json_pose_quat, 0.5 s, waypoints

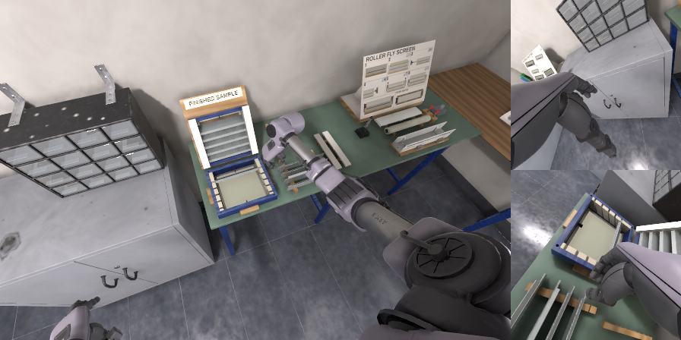R 485 -500 103, -18 -28 -94, 55 76 -34, 18, tips 15 30 125, 22 63 125, 5 63 126, -11 40 66, -27 38 59. L 469 222 217, 0 0 -100, -100 0 0, 96, tips 15 12 123, 26 -105 124, 5 -106 125, -16 -106 122, -40 -102 103. Base. Head -48 58. Camera 206 -51 887, 35 -39 -85, -74 -67 0
{"right": {"position": [0.485, -0.500, 0.103], "rotation": [0.044, -0.302, -0.938, 0.164], "gripper": 0.018, "thumb": [0.015, 0.030, 0.125], "index": [0.022, 0.063, 0.125], "middle": [0.005, 0.063, 0.126], "ring": [-0.011, 0.040, 0.066], "little": [-0.027, 0.038, 0.059]}, "left": {"position": [0.469, 0.222, 0.217], "rotation": [0.001, 0.707, -0.707, 0.001], "gripper": 0.096, "thumb": [0.015, 0.012, 0.123], "index": [0.026, -0.105, 0.124], "middle": [0.005, -0.106, 0.125], "ring": [-0.016, -0.106, 0.122], "little": [-0.040, -0.102, 0.103]}, "base": [0.000, 0.000, 0.000], "head": [-0.838, 1.013]}

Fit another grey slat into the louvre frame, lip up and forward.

{"right": {"position": [0.458, -0.556, 0.101], "rotation": [0.050, -0.567, -0.818, 0.085]}, "left": {"rotation": [0.000, 0.707, -0.707, 0.000]}, "head": [-0.836, 1.013]}
